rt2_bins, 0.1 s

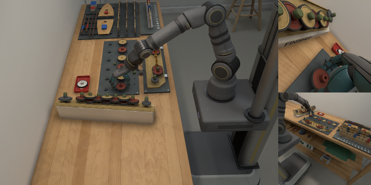R 537 44 845, 0 0 -100, 100 2 0, 46, tips 13 10 105, 20 68 106, 5 68 105. Base. Camera 427 983 1673, 2 -73 -68, -100 0 -4

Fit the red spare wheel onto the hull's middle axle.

0 121 120 134 128 128 128 160 128 128 128 128 128 128 128 128 128 128 128 128
